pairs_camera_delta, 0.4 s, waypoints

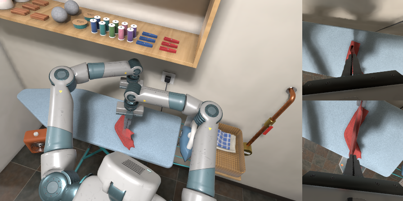R -133 139 990, -21 68 70, 98 13 17, 2. L -137 4 1118, -21 68 71, 98 12 17, 4. Base. Camera 1844, 11 -68 -72

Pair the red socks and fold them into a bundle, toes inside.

R: position x=-64 y=+6 z=+16 rotation rx=+0.3 ry=-5.1 rz=+2.5 grip=-2 | L: position x=-71 y=+6 z=+15 rotation rx=-0.1 ry=-5.4 rz=+2.1 grip=+2 | base forward=+0 left=+0 turn_left=+0.0
